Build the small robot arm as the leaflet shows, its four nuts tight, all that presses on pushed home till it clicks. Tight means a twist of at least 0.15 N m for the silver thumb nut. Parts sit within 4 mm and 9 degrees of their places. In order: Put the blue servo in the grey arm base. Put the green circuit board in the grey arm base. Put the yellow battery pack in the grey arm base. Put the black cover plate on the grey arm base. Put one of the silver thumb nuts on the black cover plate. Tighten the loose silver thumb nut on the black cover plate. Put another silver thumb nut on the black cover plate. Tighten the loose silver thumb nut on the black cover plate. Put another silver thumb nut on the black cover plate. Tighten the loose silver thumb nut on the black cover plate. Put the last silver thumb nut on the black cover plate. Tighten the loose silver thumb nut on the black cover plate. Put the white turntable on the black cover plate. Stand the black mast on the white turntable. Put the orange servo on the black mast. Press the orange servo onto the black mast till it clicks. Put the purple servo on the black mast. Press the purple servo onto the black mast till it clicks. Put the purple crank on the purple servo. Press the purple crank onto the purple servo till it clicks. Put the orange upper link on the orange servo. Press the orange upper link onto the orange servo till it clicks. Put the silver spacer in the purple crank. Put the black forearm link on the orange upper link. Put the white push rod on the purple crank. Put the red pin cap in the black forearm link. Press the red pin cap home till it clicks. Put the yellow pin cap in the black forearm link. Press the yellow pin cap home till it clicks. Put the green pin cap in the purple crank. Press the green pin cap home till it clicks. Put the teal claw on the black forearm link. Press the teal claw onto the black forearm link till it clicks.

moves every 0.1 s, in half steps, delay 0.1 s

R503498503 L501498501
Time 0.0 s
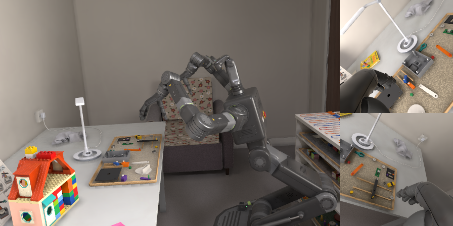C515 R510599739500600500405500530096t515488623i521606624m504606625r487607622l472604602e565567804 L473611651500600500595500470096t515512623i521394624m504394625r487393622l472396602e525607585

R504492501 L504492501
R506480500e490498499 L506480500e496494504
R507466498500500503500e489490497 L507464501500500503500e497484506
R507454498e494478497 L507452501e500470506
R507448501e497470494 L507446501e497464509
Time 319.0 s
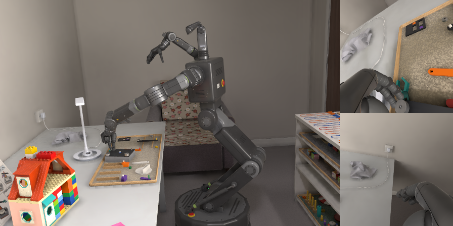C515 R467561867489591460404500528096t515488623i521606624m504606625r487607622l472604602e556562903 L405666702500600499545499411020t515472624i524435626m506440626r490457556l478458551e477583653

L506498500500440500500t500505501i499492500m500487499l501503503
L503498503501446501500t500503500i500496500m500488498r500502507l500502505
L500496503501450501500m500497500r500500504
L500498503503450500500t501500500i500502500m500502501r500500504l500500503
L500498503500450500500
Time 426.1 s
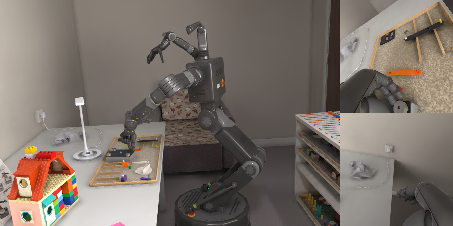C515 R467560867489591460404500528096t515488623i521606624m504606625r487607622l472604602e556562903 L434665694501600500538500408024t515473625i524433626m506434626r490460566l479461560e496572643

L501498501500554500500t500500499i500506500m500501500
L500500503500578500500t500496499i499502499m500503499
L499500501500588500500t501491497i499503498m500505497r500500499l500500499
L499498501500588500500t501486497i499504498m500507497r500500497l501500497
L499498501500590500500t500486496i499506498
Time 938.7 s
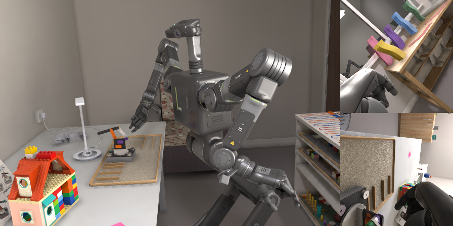C515 R437637693428567484529509405029t515516625i515578625m506543574r490541566l479540559e494531736 L577638469544589492423542548035t515488624i515419625m507456574r490459566l478461560e573538496

R490500493494528472500
R490502493494528472500
R489506495494526475500
R489510497494522478500
R484520499495514485500
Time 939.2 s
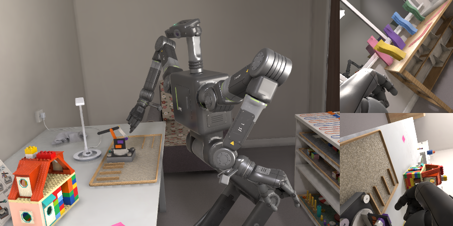C515 R436637692442582496508500400029t515516625i515578625m506543574r490541566l479540559e490528733 L577638469544589492423542548035t515488624i515419625m507456574r490459566l478461560e573538496

R482526499498506493500
R486518498
R494506500
hold
hold
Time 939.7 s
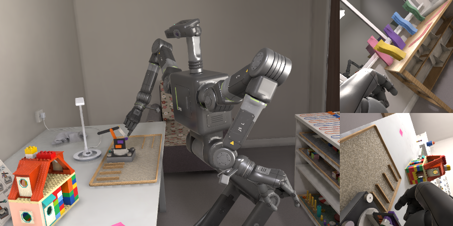C515 R433642692450586498499497400029t515516625i515578625m506543574r490541566l479540559e485531735 L577637469544589492423543548035t515488624i515419625m507456574r490459566l478461560e573538496

hold
R492506500
R489514500
R487518499499502499500
R489518500
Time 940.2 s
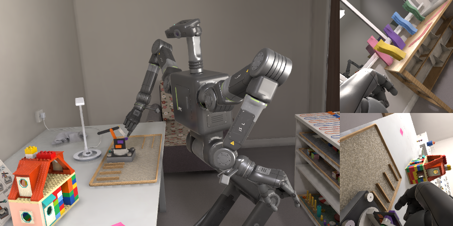C515 R433643692449586498499497400029t515516625i515578625m506543574r490541566l479540559e484533735 L577638469544589492423542548035t515488624i515419625m507456574r490459566l478461560e573538496

R489516500
R489514500
R490512499
R490512499
hold
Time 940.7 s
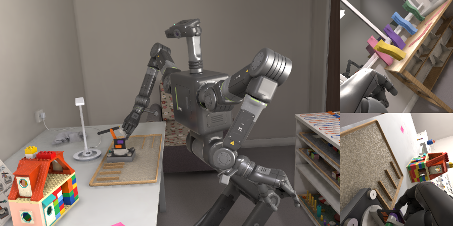C515 R430647692450586498498497400029t515516625i515578625m506543574r490541566l479540559e482537737 L577638469544589492423542548035t515488624i515419625m507456574r490459566l478461560e573538496

hold
hold
R499500499t500503500i500497500
Rt500505500i500495500
Rt500505500i500495500
Rt500505500i500499500
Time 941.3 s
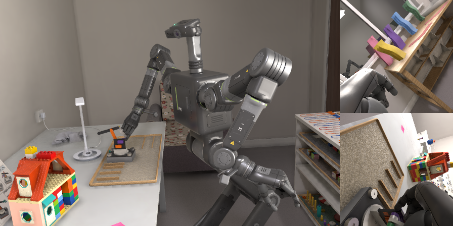C515 R430648692450586498498497400026t515519625i515576625m506543574r490541566l479540559e482539738 L577638469544589492423542548035t515488624i515419625m507456574r490459566l478461560e573538496

Rt500505500
Rt499505500
Rt499500500
Rt501512497i502486498m500500499r500500499l500500499
Rt503529490i504468491m500500497r500500497l500500498
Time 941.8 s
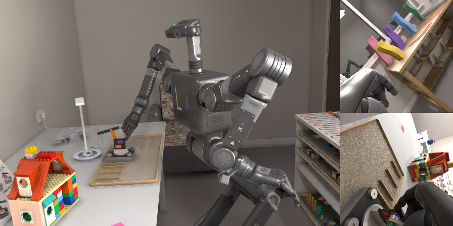C515 R430648692450586498498497400021t515524625i515576626m506543574r490541566l479540559e482539738 L577637469544589492423542548035t515488624i515419625m507456574r490459566l478461560e573538496

Rt505545478i507454479l501500497
R499500501501500499500t506547475i508450475m500500497r500500497
Rt506546475i509449474m500500497r500500497l501501498
Rt506542477i509446472m500500497l500500498
Rt505538479i509443471m500500497r500500497l500500498
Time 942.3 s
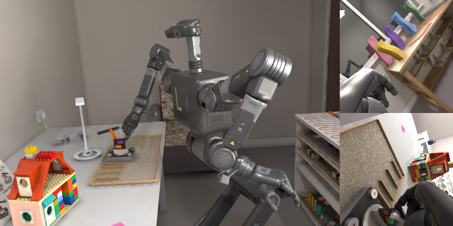C515 R430648692450587498498497400013t515533622i515579626m506543570r490540562l479540556e481538738 L577638469544589492423542548035t515488624i515419625m507456574r490459566l478461560e573538496

Rt506537480m500500497l500500498
Rm500500497r500501497l500501498
Rm500500497l500501498
Rr500501498l500501498
Rm500501498r500501498l500501498
Rr500501499
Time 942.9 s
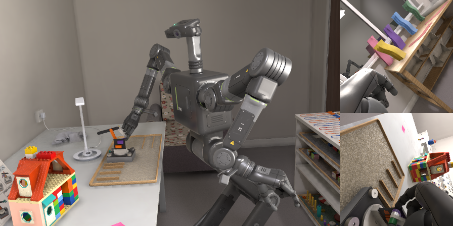C515 R430648692450587498499497400013t515533622i515580625m506544564r490542556l478542551e481538738 L577637469544589492423542548035t515488624i515419625m507456574r490459566l478461560e573538496

Rm500501499r500502499
Rm500501499
hold
hold
hold
hold
hold
hold
hold
hold
Rt505537481
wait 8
Rt506537480
hold
hold
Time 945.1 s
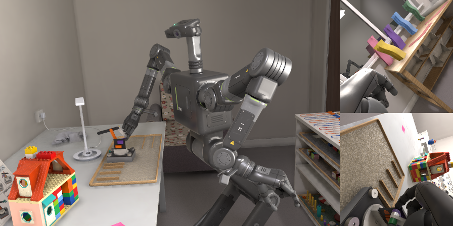C515 R430648692450587498498497400014t515533622i515580625m506545563r490543556l478542551e481538738 L577637469544589492423542548035t515488624i515419625m507456574r490459566l478461560e573538496

hold
hold
hold
hold
hold
Rt505536481
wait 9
Rt504530486i507451480
Rt502512496i502480497
Rt500499500i500501500
Ri500503500
Rt500500499i500503500
Ri500503500
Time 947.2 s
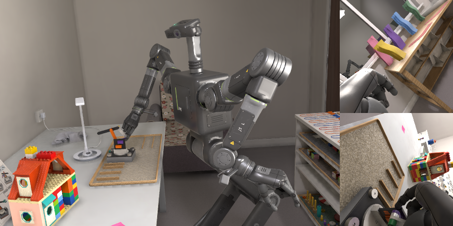C515 R430648692450587498498497400018t515530623i515580625m506545563r490543556l478542551e481538738 L577637469544589492423542548035t515488624i515419625m507456574r490459566l478461560e573538496

Rt500498500i500504500
Rt500498500i500501500
Ri500499500
Ri500497500
Ri500496500
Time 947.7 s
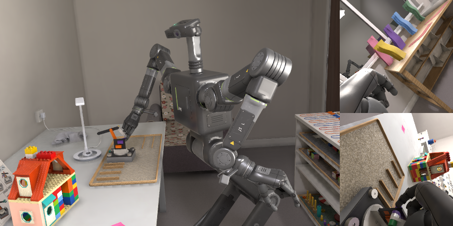C515 R430648692450587498498497400021t515528623i515583626m506545563r490543556l478542551e481538738 L577637469544589492423542548035t515488624i515419625m507456574r490459566l478461560e573538496

Ri500495500
hold
hold
hold
R507482501
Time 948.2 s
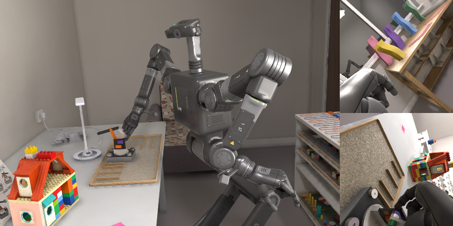C515 R430648692450587498498497400019t515527623i515578626m506545563r490543556l478542551e481538738 L577637469544589492423542548035t515488624i515419625m507456574r490459566l478461560e573538496

R517466505
R519462507496500493500
R514468505493500485500t500497502i500497500m500498512r500497510l501497509
R506474506488500475500t500499502i500491500
R502476507485502466500i500488500
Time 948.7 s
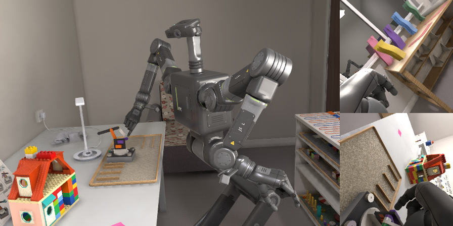C515 R434642693454589496498494400019t515527623i515577626m506544565r490542558l478541553e482530733 L577638469544589491423542548035t515488624i515419625m507456574r490459566l478461560e573538496

R499480507482504464500t500503500i500488500
R497480509482504464500t500504500i500494500r500500501
R496480510485506464500t500504500i500496500
R495480511485510464500t500501500i500496499
R495482511486512465500t501508498i502489497m500501498r500500498l500501498e460500473
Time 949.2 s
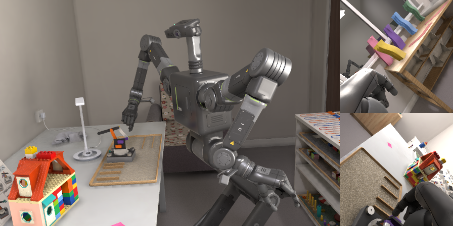C515 R435637694483597483491482402009t515529624i515564626m506543574r490540566l479539560e469523722 L577638469544589492423542548035t515488624i515419625m507456574r490459566l478461560e573538496

R493484513486514465500t500501499i500498499m500501500r499500500l500501500
R490488513489516465500t500500501i500504501r500500501
R490490516491518466500m500500501r500500501l500500501
R492492514492520468500t500499501
R493492516495524468500i499501500
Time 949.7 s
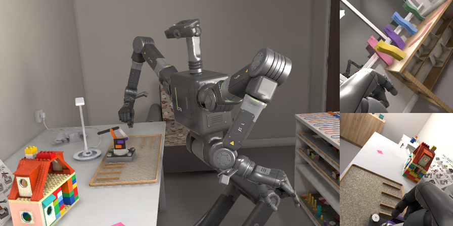C515 R435633697510596473472477407006t515531625i516561625m506544574r490540566l479540560e460524717 L577638469544589492423542548035t515488624i515419625m507456574r490459566l478461560e573538496

R493496516496526469500
R492500517498528470500
R492502517498530473500
R495504517499530475500
R496508516502532477500
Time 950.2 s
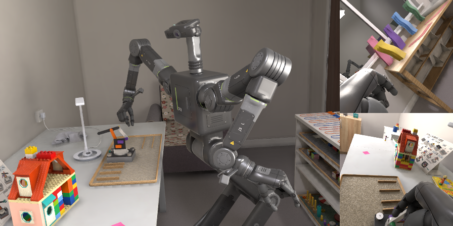C515 R434632701528589465446484418007t515531625i515562625m506544574r490540566l478540560e456527716 L577637469544589492423542548035t515488624i515419625m507456574r490459566l478461560e573538496

R495512514507532479500e487504490
R495514514508534480500e487502490
R495516514508534483500e490502493
R495518517508536486500
R495522517511536486500
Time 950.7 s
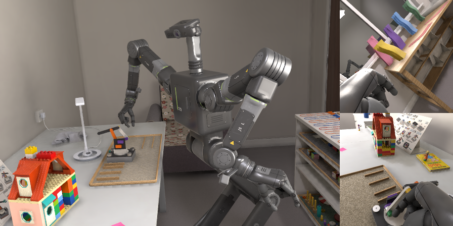C515 R433635705533585459422499437007t515531625i515562625m506544574r490540566l478540560e453528714 L577637469544589492423542548035t515488624i515419625m507456574r490459566l478461560e573538496

R490524516514536488500
R488526513515536493500
R482530516517536497500
R476534516520534500500
R462538516524532504500e503506508
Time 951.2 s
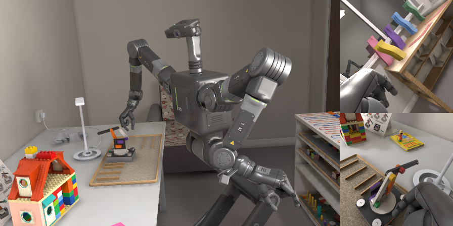C515 R431642710527587459407512466007t515531625i515562625m506544574r490540566l478540560e453528715 L577637469544589492423542548035t515488624i515419625m507456574r490459566l478461560e573538496

R448542517527526509500
R433544519530516515500
R420544517532504519500
R420542515532492519500e509542539
R425542512530484520500e504550537
